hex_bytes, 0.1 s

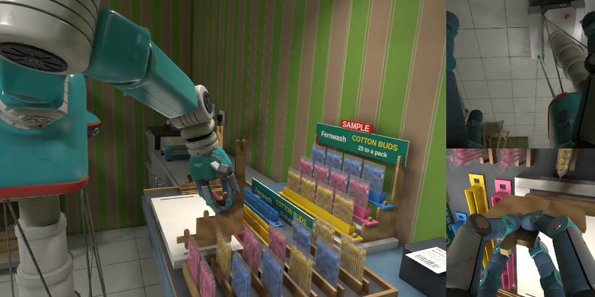R 9 244 585, 32 94 12, -87 24 43, 6, tips 0 -9 122, 10 0 123, 0 10 123, -10 0 123. L -318 51 1184, 0 100 0, 90 0 -44, 126, tips 0 73 123, 73 0 123, 0 -73 123, -73 0 123. Base. Camera 372, 1 21 98, 100 -3 0

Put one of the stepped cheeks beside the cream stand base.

80E800816800800800FFF800800800800800800800800800800800800800800800800800800000800800800800800800800800800800800800800800800
